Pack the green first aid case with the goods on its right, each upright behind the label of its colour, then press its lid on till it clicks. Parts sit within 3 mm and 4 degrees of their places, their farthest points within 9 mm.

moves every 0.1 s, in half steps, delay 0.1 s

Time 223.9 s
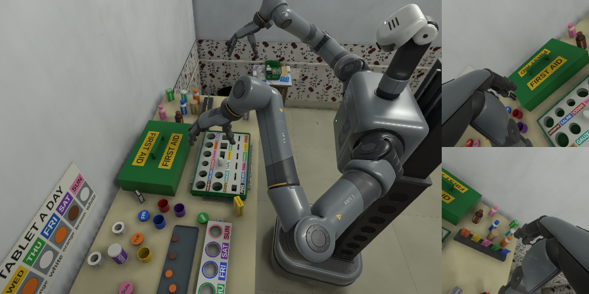C547 R519627505501600500403501524096t517487622i529606624m506607625r482607621e611629533 L489638388501600500597499476096t517513622i529394623m506393625r482393621e541633307

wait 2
Rr501490501
Rr504458495
Rr505437468
Rr504447448
Rr501474453
hold
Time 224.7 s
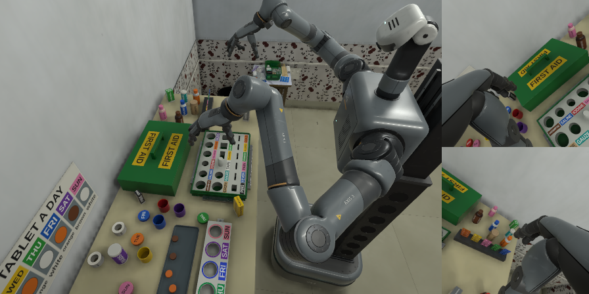C547 R519627505501600500403501524096t517487622i529606624m506607625r487545593e611629533 L489638388501600500597499476096t517513622i529394623m506393625r482393621e541633307

Rr500500492
Rr500500497
R502512504t500506502i499494501m500494500 L502500488
R502530508t500511502i499489501m500488500 L507500470
R503554516t500512502i499489501m500488500 L514500446
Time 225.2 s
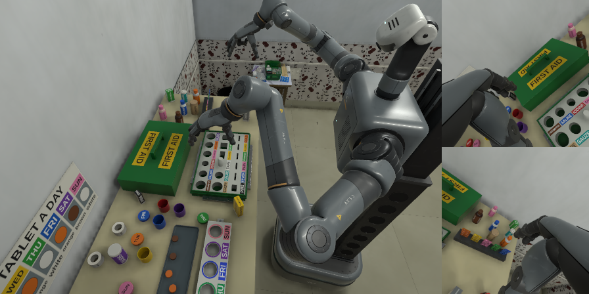C547 R519628505501600499403501524096t517488622i529605624m506606625r487540567e612629533 L489638387501600500597499476096t517513622i529394623m506393625r482393621e541633307

R505576522t500512500i499488500m500488500 L519500425
R507592526t500510500i499488500m500488500 L521500409
R507596528t500509500i499489500m500488500 L523500405e580506447
R505602530t500511500i499489500m500488500 L523500403e574530459
R505602530t500510500i499489500m500488500 L522500401e559552474
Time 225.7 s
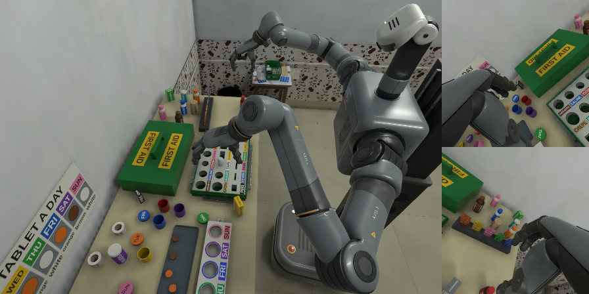C547 R521649511500600499403501524063t517506624i527585625m506586625r487540567e623637533 L494638367500600500597500476096t517513622i529394623m506393625r482393621e559634292

R505600530t500509500i500495500m500495500 L519502405
R505598530t500508500i499495500m500495500 L519500407
R505590528t500501499 L517500423
R505578524t501512498i499490499m500491498r500500498 L512500444e528522495
R503564516t500502500i500498500m500498500r500501500 L507500468e518504495
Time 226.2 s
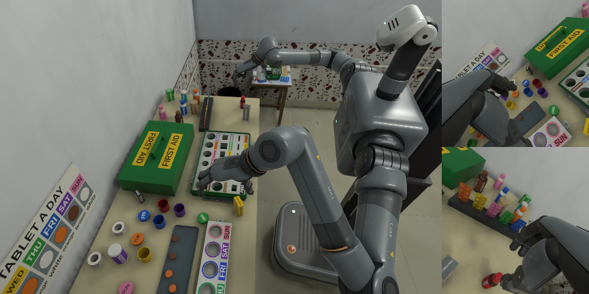C547 R522676520500600499403501524040t517518624i526574625m506575625r487540567e633648531 L499638342500600501597500476096t517513622i529394623m506393625r482393621e572649288

R502546510t500509499i500495499m500496499r500500499 L502500488e508498496
R500530506t499497501i500503500m500503501r500500501 Le502498498
R500510504i500503500 L498500500500500500500
hold
hold
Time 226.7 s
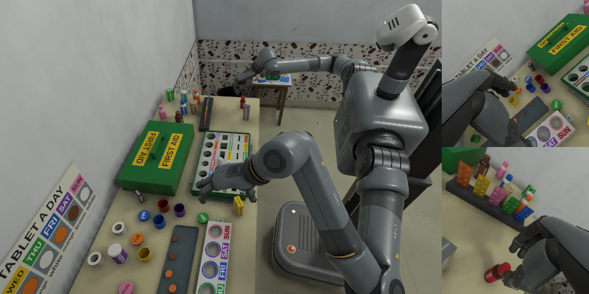C547 R523687522500600499403501525033t517522624i526571624m506572624r487540567e635652530 L500638337501600500597499476096t517513622i529394623m506393625r482393621e575649287

R500502498t500502500m500499500
R500514498t500507500i500496500m500495500
R502526498
R502532498t500506500i500496500m500495500
R502530500t500505500i500496500m500495500
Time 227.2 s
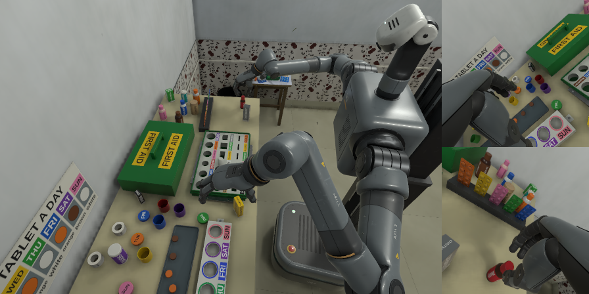C547 R523690522500600499403501525028t517526624i526570625m506569625r487540567e636653529 L500638337501600500597499476096t517513622i529394623m506393625r482393621e575649287

R500518500t500505500i500496500m500495500
Rt500505500i500496500m500495500
Rt500505500i500495500m500495500
Rt500505500i500495500m500495500
Rt500500499i500495500m500499500
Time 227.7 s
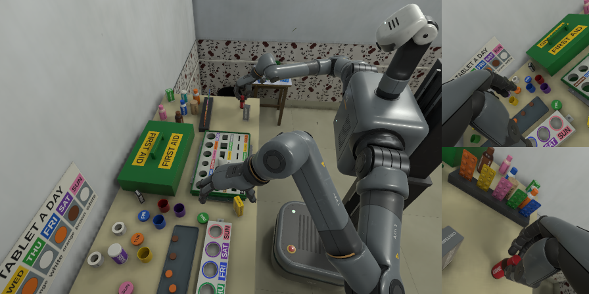C547 R523694522500600499403501525015t517532624i525565625m506563625r487540567e636655529 L500638337501600500597500476096t517513622i529394623m506393625r482393621e575649287

Rt500500499i500495500
Rt500505499i500499500m500497499
Rt501511498i500499499m500495498r500500498
R500496500t501512497i500499499r500500497
R500480500i500497499
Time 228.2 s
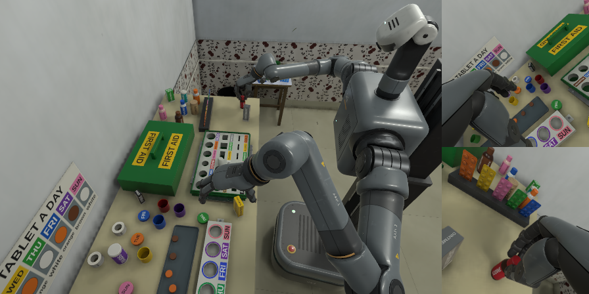C547 R523694522500600499403500525013t516532624i525561625m506561625r487540567e636655529 L500638337501600500597500476096t517513622i529394623m506393625r482393621e575649287

R498462496m500495498r500500497
R493446482t501508498m500494498r500500497
R483438463
R472454437500498500500r500500497
R463478417500496500500
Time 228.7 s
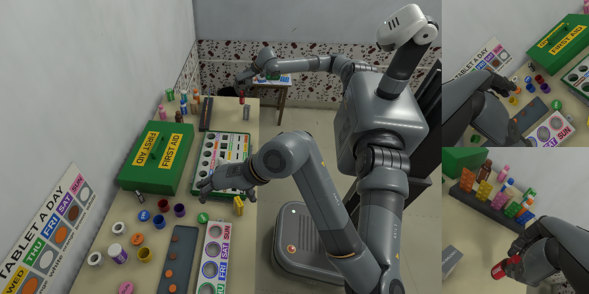C547 R522685519500600499403500525011t517534624i525562625m506562625r487540562e632652530 L500638337501600500597500476096t517513622i529394623m506393625r482393621e575649287

R459494408
R459498408500496500500t501510497i500496498r500501498
R461500409t501511496i500495498m500493497r500501498
R459500408t501512496r500501498
R459500406498496502500r500501498
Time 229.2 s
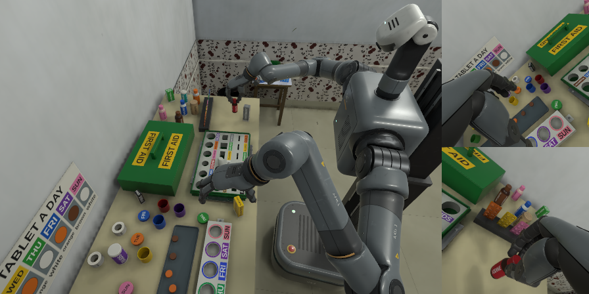C547 R511680494501600500402501521011t517534624i525562624m506561625r487541559e613656528 L500638337501600500597499476096t517513622i529394623m506393625r482393621e575649287

R459500406
R459500408500496500500t501511497r500501499
R459500408500496500500t500508498i500497499m500495498
R461500409t500509498i500496499m500494498r500501500
R461498409500498502500t500508498i500497499m500495498e430498451
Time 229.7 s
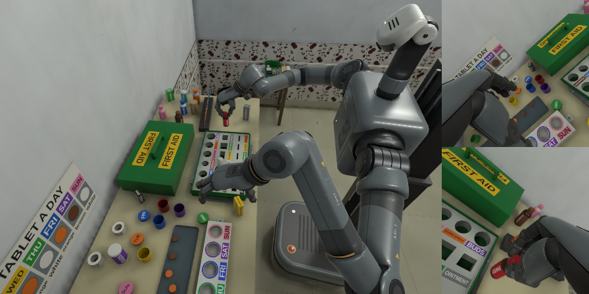C547 R499680468500600500402501518011t517534624i525561624m506561625r486542557e591661518 L500638337501600500597500476096t517513622i529394623m506393625r482393621e575649287

R459498408500496502500t501509498
R459500408500496500500
R461500409500496500500t501510497i500496499m500494497
R461500411t501511497m500493497
R459500410498498502500t501512496i500495499
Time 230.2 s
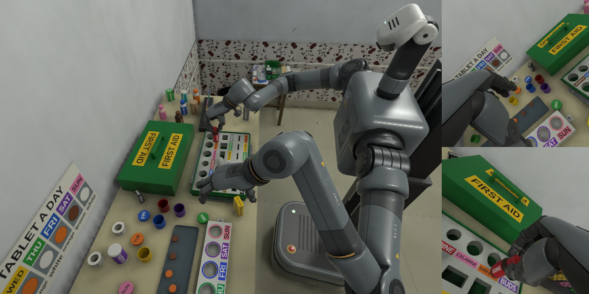C547 R488680443501600500401501515011t517534624i525562624m506561625r486543557e572661502 L500638337501600500597499476096t517513622i529394623m506393625r482393621e575649287

R461500411498496502500
R467500423e462482443
R474502439500498502500t501511497e470482453
R481510459
R489518476t501510498i500496499m500494498
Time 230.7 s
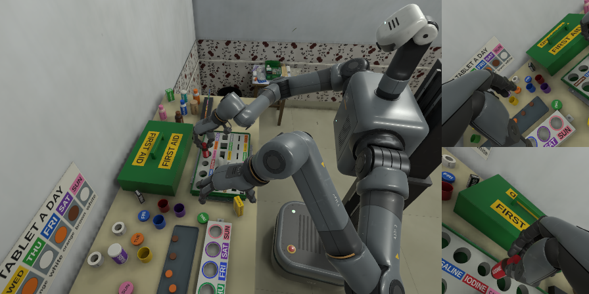C547 R478680421500600500401500513011t517534624i525561624m506561625r486543557e560657485 L500638337501600500597499476096t517513622i529394623m506393625r482393621e575649287

R496512490t501508498i500497499
R500504498
L502500500
hold
hold
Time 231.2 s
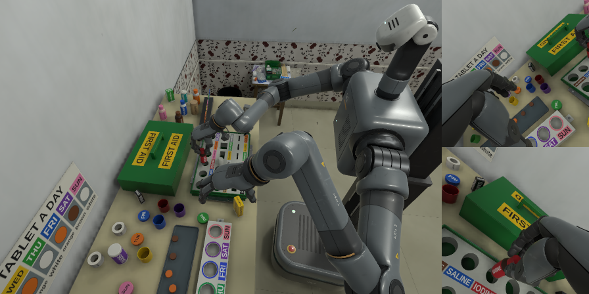C547 R477683417500600500401500513011t517534624i525561624m506561625r486543557e560657482 L500638337501600500597500476096t517513622i529394623m506393625r482393621e575649287

R506504498502500500500
R510510494504500502500
R508516494
R504518498
R502522500
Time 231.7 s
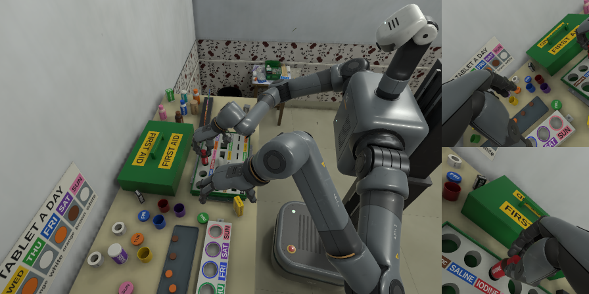C547 R478685417499600501401499513011t517534624i525561624m506561625r486543557e560658482 L500638337501600500597499476096t517513622i529394623m506393625r482393621e575649287

R500526500
R500528500
R500526502
R500514500
R502504500
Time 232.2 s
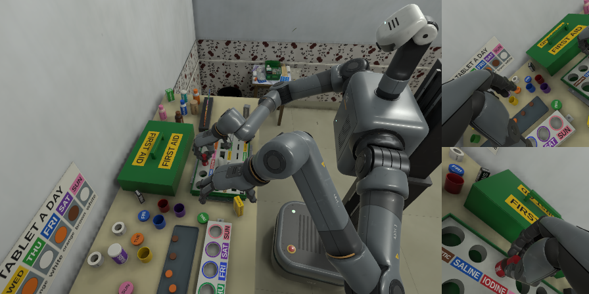C547 R478692417499600501401499513011t517534624i525561624m506561625r486543557e562661482 L500638337501600500597499476096t517513622i529394623m506393625r482393621e575649287

hold
hold
R500500500t500507498i500498499m500496498
R500502500t500502500i500499500m500499500
Rt500499500i500501500m500501500
